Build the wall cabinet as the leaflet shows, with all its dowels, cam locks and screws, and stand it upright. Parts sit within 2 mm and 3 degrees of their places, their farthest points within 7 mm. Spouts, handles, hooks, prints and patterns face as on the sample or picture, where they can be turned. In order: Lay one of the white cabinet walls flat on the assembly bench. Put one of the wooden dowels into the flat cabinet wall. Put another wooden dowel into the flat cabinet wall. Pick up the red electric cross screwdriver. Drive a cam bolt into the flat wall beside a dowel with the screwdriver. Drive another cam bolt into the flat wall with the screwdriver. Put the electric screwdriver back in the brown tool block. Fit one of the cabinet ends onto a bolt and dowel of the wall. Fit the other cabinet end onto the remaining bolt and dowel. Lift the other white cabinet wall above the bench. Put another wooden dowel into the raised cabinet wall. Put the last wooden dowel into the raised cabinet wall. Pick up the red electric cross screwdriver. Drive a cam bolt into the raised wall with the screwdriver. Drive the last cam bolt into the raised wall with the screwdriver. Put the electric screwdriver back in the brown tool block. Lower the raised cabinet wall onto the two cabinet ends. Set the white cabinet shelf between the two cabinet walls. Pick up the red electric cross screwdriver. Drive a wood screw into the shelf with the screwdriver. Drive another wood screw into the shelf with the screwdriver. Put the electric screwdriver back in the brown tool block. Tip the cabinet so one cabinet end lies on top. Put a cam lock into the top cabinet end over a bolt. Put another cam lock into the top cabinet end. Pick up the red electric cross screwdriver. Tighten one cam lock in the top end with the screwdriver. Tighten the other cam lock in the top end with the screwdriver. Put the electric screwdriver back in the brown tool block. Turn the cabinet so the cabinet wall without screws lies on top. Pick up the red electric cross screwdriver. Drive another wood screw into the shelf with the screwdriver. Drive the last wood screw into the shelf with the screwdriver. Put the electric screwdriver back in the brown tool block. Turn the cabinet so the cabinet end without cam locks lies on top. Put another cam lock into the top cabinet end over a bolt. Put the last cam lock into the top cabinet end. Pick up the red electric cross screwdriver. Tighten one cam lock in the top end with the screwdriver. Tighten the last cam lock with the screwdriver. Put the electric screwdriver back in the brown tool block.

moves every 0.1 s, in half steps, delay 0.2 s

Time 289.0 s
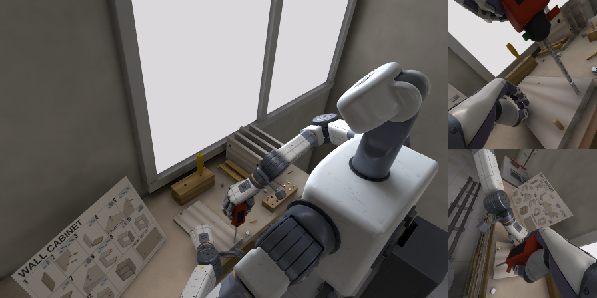C539 R521710417497600500405497470036t515523624i521573625m504575624r488569622l472571609e604665485 L492750418490590542521543412002t515461623i524444625m506444625r490459566l479461559e480686302

hold
hold
R500518503
Lt499519504
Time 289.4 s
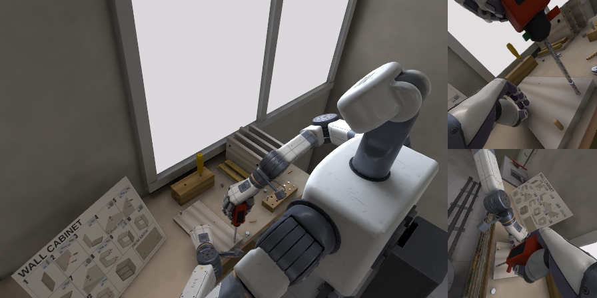C539 R521710417497600500405497470036t515523624i521573625m504575624r488569622l472571609e604665485 L492750418490590542521543412002t515461623i524444625m506444625r490459566l479461559e480686302

hold
hold
hold
hold
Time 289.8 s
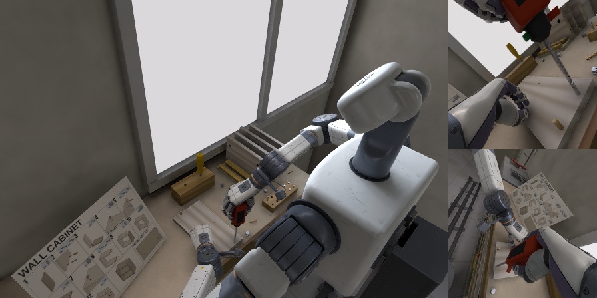C539 R521710417497600500405497470036t515523624i521573625m504575624r488569622l472571609e603665484 L492749418490590542521543412002t515461624i524444625m506444625r490459566l479461559e480686302

hold
R501518504
Lt500519504
hold
